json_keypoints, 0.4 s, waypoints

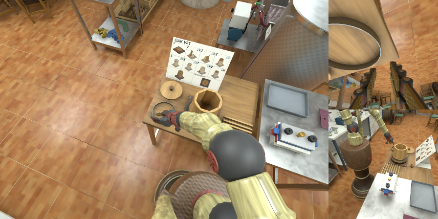R 327 473 872, 4 65 -76, -99 15 8, 30. Base. Camera 27 228 1762, 37 23 -90, 53 -85 0
{"arm": {"points": [321.8, 395.7, 963.7, 351.4, 469.4, 870.3, 302.1, 477.0, 874.1]}, "base": [0.0, 0.0, 0.000]}

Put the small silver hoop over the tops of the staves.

{"arm": {"points": [321.3, 395.2, 901.6, 350.8, 468.8, 808.1, 301.5, 476.4, 811.9]}}
